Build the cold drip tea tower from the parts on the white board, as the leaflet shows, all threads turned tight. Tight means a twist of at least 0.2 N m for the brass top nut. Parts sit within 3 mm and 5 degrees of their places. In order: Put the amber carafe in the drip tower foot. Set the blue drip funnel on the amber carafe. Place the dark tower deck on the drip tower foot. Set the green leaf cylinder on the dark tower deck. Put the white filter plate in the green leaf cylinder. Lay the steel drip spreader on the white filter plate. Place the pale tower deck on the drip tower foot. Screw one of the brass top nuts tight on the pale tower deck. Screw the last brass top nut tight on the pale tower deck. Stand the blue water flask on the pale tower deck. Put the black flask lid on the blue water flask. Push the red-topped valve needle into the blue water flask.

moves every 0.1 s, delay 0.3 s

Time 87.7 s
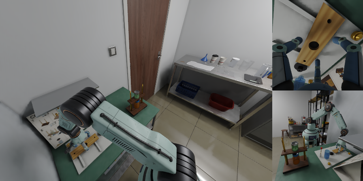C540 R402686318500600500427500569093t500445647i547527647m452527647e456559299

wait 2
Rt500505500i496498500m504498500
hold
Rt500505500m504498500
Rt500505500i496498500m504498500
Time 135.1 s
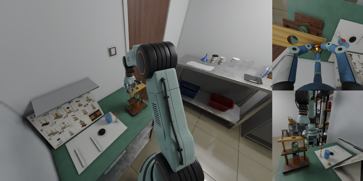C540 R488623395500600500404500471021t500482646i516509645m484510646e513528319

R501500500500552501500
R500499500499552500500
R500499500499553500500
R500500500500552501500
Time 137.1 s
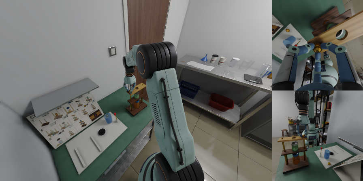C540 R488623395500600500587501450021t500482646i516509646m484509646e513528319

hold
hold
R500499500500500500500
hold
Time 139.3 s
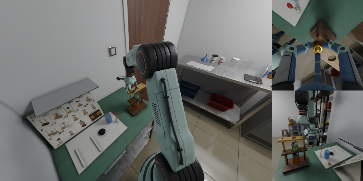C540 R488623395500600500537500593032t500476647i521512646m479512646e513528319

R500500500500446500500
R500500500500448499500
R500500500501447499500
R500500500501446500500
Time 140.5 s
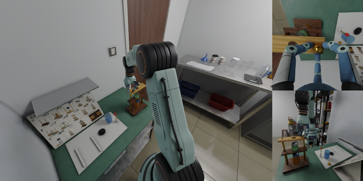C540 R488623395500600500410500456032t500476647i521512646m479512646e513528319

hold
Rt500505500i497498500m503498500
hold
Rt500505500i497498500m503498500
Ri497498500m503498500
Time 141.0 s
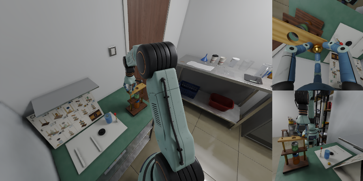C540 R488623395500600500420500440032t500476647i521512646m479512646e513528319

Rt500499500i497498501m499500501
R500500500t500499500i497498501m499500500
Rt500505498i496498498m505497498
Rt500513494i487493492m515491492
R500500501500503500500t500517492i482490488m520489489
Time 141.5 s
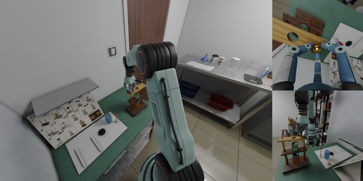C540 R488623395500600500420500440025t500479647i517509647m481511647e513528319

R500500500500520500500
R500499500500538500500i483490490
R500499500500546500500m517488490
R500499500500548500500t500515493i481490489m518487489
R500499500499548501500t500517492i478489487m520486487
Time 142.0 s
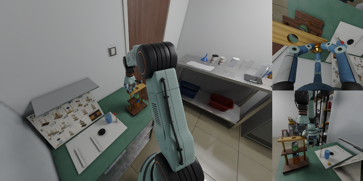C540 R488624395500600500409500458021t500482646i516508646m484511646e513528319

R500499500499548501500t500519490i476488485m523484485
R500499500500548500500t500520489i475488484m524484484
R500499500500547500500
R500499500499548501500m523484484
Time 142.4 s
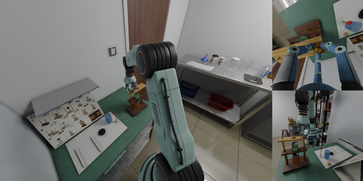C540 R488624395500600500404500529020t500483646i516508646m484511646e513528319

R501499500499545501500
R501499500500527500500
R500499500500509500500
hold
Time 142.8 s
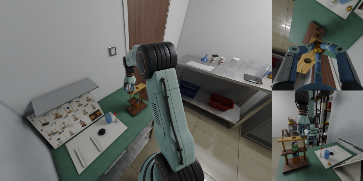C540 R488624395500600500447500585020t500483646i516508646m485511646e513528319

R501499500500500500500t500514493i481492490m516487490
Ri481493490
R501499500500503500500t500516492i479491488m518486488
R501499500500518500500t501515493i480492489m516487490
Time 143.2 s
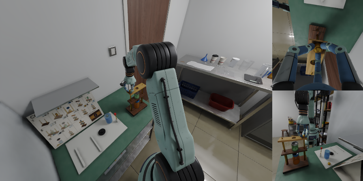C540 R488624395500600500461500592020t500483646i516508646m485511646e513528319

R500499500500533500500m517486489
R501499500500540500500t501517491i477490486m519485487
R501499500500543501500t501519490i475489485m522484485
R501499500500543501500t501520489i474488483m523483484
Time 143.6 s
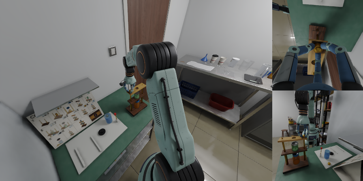C540 R488624395500600500478500598020t500483646i516509646m484510646e513528319

R501499500499539500500t501520489
R501499500499525500500t501520489
R501499500500509500500
hold
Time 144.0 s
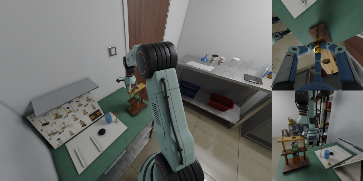C540 R488624395500600500539500592020t500483646i516508646m485510646e513528319

hold
R501499500500518500500
R501499500500536500500
R501499500500541500500t501521489i474490484
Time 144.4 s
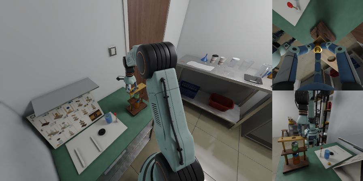C540 R488624395500600500553500585020t500482646i516508646m485510646e513528319

R501499500500542500500
R501499500500543501500
R501499500500540501500
R501499500500526500500t501521489i471493484m519480485
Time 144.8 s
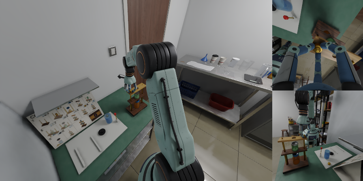C540 R488624395500600500587500550020t500482646i517507646m486511646e513528319

Rt501521488i471495484m517479485
Rt501521488i470496484m516478485
Rt501521488i470497484
R501499501500503500500t502521489m516477485
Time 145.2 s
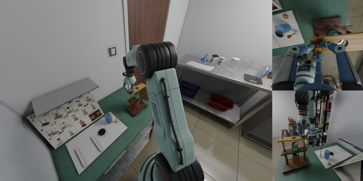C540 R488624395500600500600500506020t500482646i518505646m488513645e513528319

R501499501500515500500t502521489i470497484
R501499501500526500500t502521489m516476485
R501499501500520500500t502521489i469498484m515476485
Rt502521488i468498483
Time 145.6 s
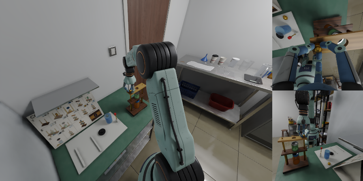C540 R488624395500600500600500502020t500482646i518505646m488512645e513528319

Rt502521488i469500484m515473484
R501499498t502521488i471501485m517472483
R501499498500503500500t502521489i471502485m517472483
R501499498499515500500t502521489m516471483
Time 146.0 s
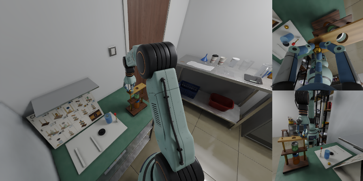C540 R488624396500600500598500480019t500483646i516504645m486513646e513528319

R501499498499526500500t502521489
R500499498500520500500t502521488i470503485m515470482
Rt502521488i471505485m515468482
Rt502521488
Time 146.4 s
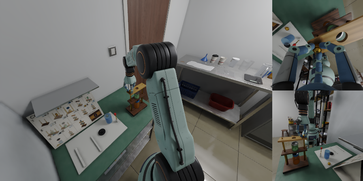C540 R488624396500600500594500466019t500482646i516504645m486514646e513528319

Rt502521488i470505485
Rt502516492i477501489m514475487
R500499497500499500500t501506498i493500497m505493497
R500499497500493500500t500499500i501501500m499500500
R500499498500475500500t500497500i502503500m497501500
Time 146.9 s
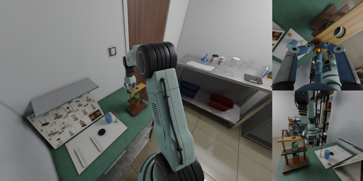C540 R488624396500600500590500456019t500482646i515504645m487514646e513528319

R500500498500456500500t500495499i503504500m495502500
R500500499500446499500t500494499i505507500m492500500
R500500499500445499500t500495500i505508501m494498501
R500500500500446500500t500498501i503506501m496497501
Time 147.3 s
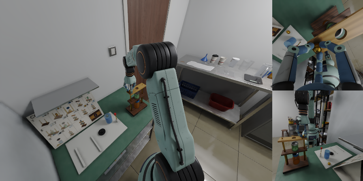C540 R488623396500600500598500481025t500479647i519505646m485516646e513528319

R500500500500445500500i500503501m498498501
R500500500501444500500m499499500
R500500500501445500500
R500500500500445500500
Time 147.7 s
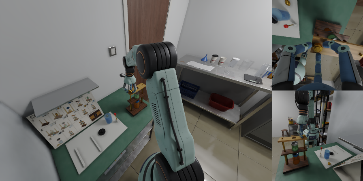C540 R488623395500600500580500559036t500474647i523513646m479514647e513528319

R500500500500445499500
R500500500501445499500
R500500500501448500500
R500500500500468500500
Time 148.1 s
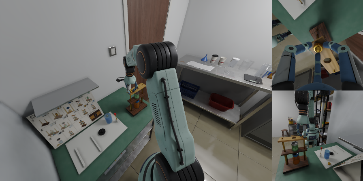C540 R488623395500600500511500599036t500474647i522513647m478513647e513528319

R500500500500489500500
hold
hold
R499489500
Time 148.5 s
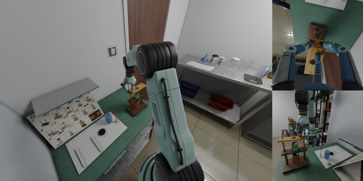C540 R488623395500600500453500588036t500474647i522513647m478513647e513528319

R497478499500499499500
R491478497500496499500
R483486495499493500500
R475500493499489500500
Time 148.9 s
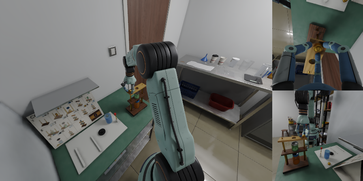C540 R488620395500600501452499588036t500474647i522513647m478513646e513527317

R469515492500487500500
R465527491500486500500
R464533490500484500500
R464535490500484500500
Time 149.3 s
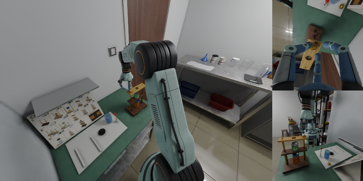C540 R479617393501600500441500581036t500474647i522513647m478513647e509528317

R464535490500485501500
R465535490500485501500
R465535490501485500500
R464535491501485500500
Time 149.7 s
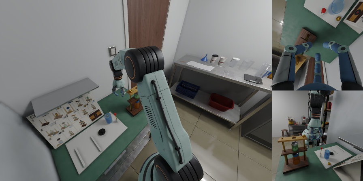C540 R463631389501600500424501565036t500474647i522513647m478513647e500534320

R464535490500485501500
R465536490500485501500
R467537491500485501500
R471541492500487500500
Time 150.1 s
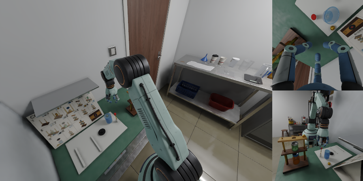C540 R448646385501600500411501546036t500474647i522513647m478513647e490543324

R475542493500490500500
R482541495500493501500
R489538497500495501500
R495526498
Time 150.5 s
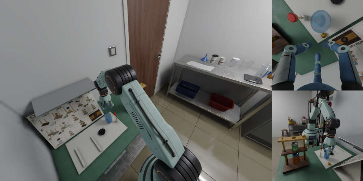C540 R434663381501600500404501527036t500474647i522513647m478513647e480555327

R498515499501499501500
R500508500
R500504500
hold
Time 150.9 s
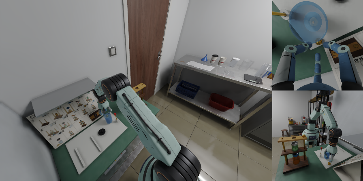C540 R430677380501600500402501521036t500474647i522513647m478513646e476563329

R500501500
hold
hold
hold
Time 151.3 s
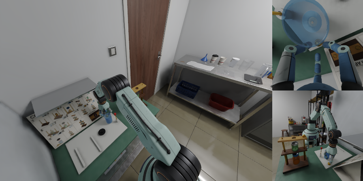C540 R430679380500600500402500520036t500474647i522513647m478513646e476563329

R499511501
R497521502
R498522502
R499516500
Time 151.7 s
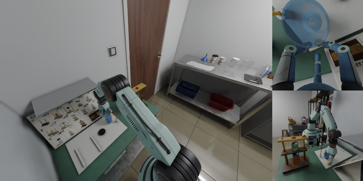C540 R429681381500600500402500520036t500474647i522513647m478513646e475565330

R500509500500500500500
R500505500
R500502500
hold
